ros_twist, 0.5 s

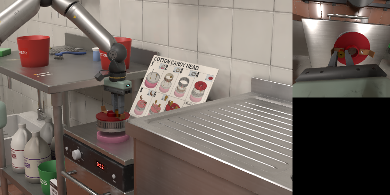R 533 -193 124, 0 0 -100, -16 99 0, 23. Base. Camera -477 -1713 661, 58 77 -26, 80 -60 -1

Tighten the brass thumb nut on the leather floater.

twist: {linear: {x: 0.000, y: 0.000, z: -0.001}, angular: {x: 0.00, y: 0.00, z: 0.07}}
gripper: {position: 0.033}
cmd_vel: {linear: {x: 0.000, y: 0.000}, angular: {z: 0.000}}
